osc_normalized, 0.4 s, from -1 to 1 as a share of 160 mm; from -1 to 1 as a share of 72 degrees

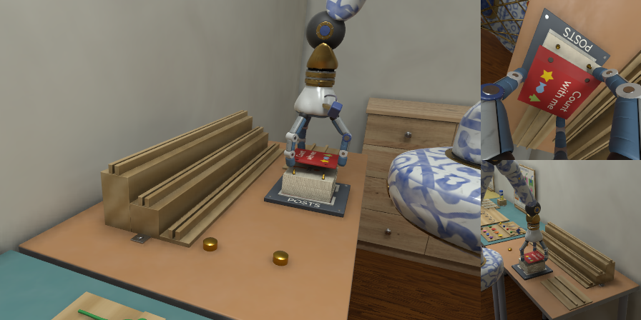R 386 -15 86, 0 0 -100, 100 1 0, 112, tips 0 -65 147, 56 30 147, -55 31 147. Base. Camera 277 701 301, 34 -89 -31, -93 -37 5

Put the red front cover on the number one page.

[0.000, 0.020, -0.010, 0.000, 0.000, 0.000, -0.37, 0.000, 0.000, 0.000, 0.000, 0.000, 0.000, 0.000, 0.000, 0.000, 0.000, 0.000, 0.000]
